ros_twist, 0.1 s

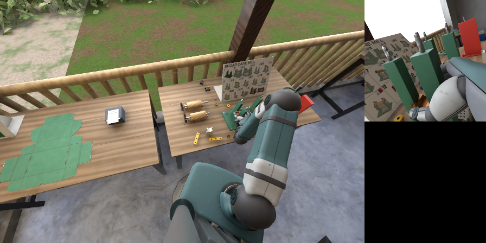R 628 57 866, 70 58 -42, 68 -72 13, 38, tips 15 21 124, 21 73 125, 4 74 125. Base. Head 26 61. Camera -1 202 1626, 44 21 -87, 44 -90 0

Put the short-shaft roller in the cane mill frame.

twist: {linear: {x: 0.000, y: 0.000, z: 0.000}, angular: {x: 0.00, y: 0.00, z: 0.00}}
gripper: {position: 0.044}
thumb: {thumb_x: 0.000, thumb_y: 0.000, thumb_z: 0.000}
index: {index_x: 0.004, index_y: -0.016, index_z: 0.007}
middle: {middle_x: -0.001, middle_y: -0.011, middle_z: 0.004}
cmd_vel: {linear: {x: 0.000, y: 0.000}, angular: {z: 0.00}}
head: {pan: 0.00, tilt: 0.00}
